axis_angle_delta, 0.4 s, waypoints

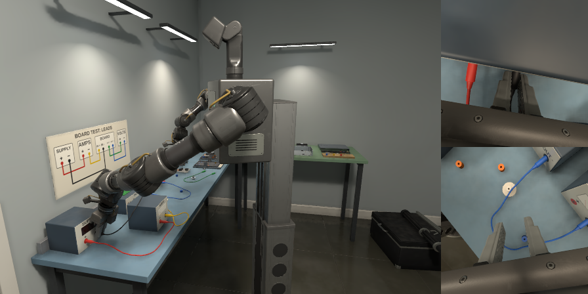R 311 -500 163, 24 23 -94, 70 -71 0, 30. L 604 -71 39, 34 -16 -93, -41 -91 0, 11. Base. Camera 238 982 630, -13 -97 -22, -99 14 -1

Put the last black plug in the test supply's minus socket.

right position: 0.2 -0.1 -0.1; rotation: 0.31 0.95 0.01 0.2
left position: 0.4 -0.1 0.1; rotation: -0.38 -0.89 0.27 1.7; gripper: 0.0
base: 0.0 0.0 0.0
